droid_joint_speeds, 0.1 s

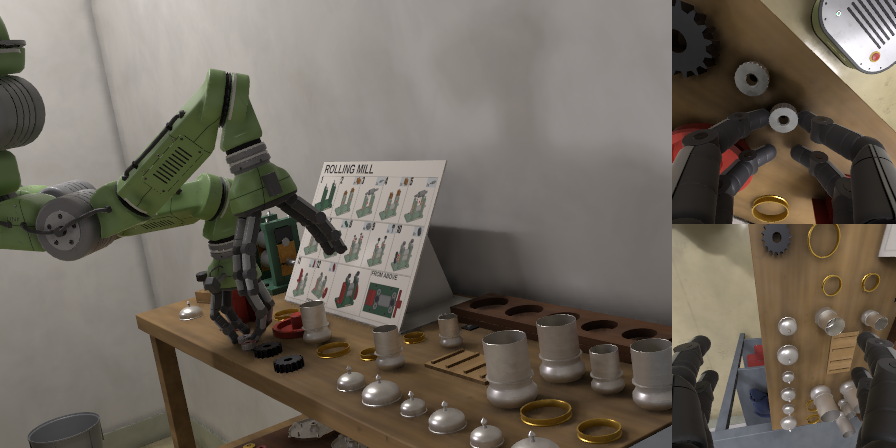R joints 45 -24 92 57 120 148 74, 380 -500 183, 15 -15 -98, 99 1 14, 126, tips 18 -74 147, 18 74 147, -18 74 147, -18 -74 147. L joints -51 10 61 23 32 -115 37, 421 -181 17, 8 6 -99, -62 78 0, 22, tips 18 18 147, 18 -20 147, -18 -15 147, -18 15 147. Torso joints 704. Base. Camera -134 -1593 430, 47 87 -16, 85 -50 -17

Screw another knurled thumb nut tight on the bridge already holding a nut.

[0.00, 0.00, 0.00, 0.00, 0.00, 0.00, 0.00, 0.00, 0.000, 0.000, 0.000, 0.000, 0.000, 0.000, 0.000, 0.000, 0.000, 0.000, 0.000, 0.000, 0.00, 0.00, 0.00, 0.00, 0.00, 0.00, 0.00, 0.81, 0.000, 0.000, 0.000, 0.000, 0.000, 0.000, 0.000, 0.015, 0.000, 0.000, -0.015, 0.000, 0.000, 0.000, 0.000, 0.00]
